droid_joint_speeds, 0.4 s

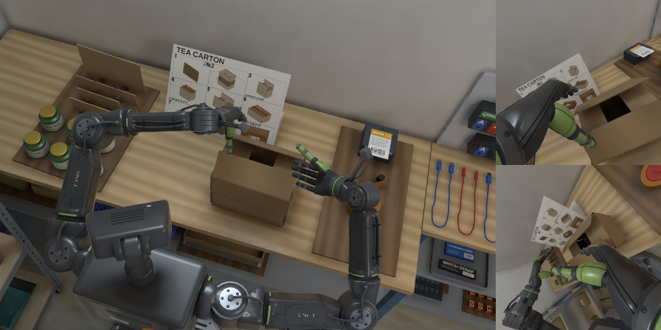R joints 89 78 -51 99 130 -79 108, 427 -271 407, 7 100 -4, 56 -8 -82, 70, tips 64 33 118, 22 114 121, 4 123 122, -15 127 113, -34 113 96. L joints 117 10 -88 83 81 -77 79, 525 -82 325, 4 -23 -97, -100 2 -4, 96, tips 15 13 123, 21 -106 124, 4 -106 125, -13 -107 122, -27 -102 104. Torso joints 365. Base. Camera -322 -288 1582, 51 10 -85, 29 -95 7

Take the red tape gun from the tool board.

[0.00, 0.00, 0.00, 0.00, 0.00, 0.00, 0.00, 0.00, -0.029, -0.021, -0.006, 0.000, -0.012, 0.003, 0.000, -0.014, 0.004, 0.001, -0.009, 0.002, 0.006, -0.011, 0.009, 0.00, 0.00, 0.00, 0.00, 0.00, 0.00, 0.00, 0.00, 0.000, 0.000, 0.000, 0.000, 0.000, 0.000, 0.000, 0.000, 0.000, 0.000, 0.000, 0.000, 0.000, 0.000, 0.000, 0.000, 0.000, 0.000, 0.000]
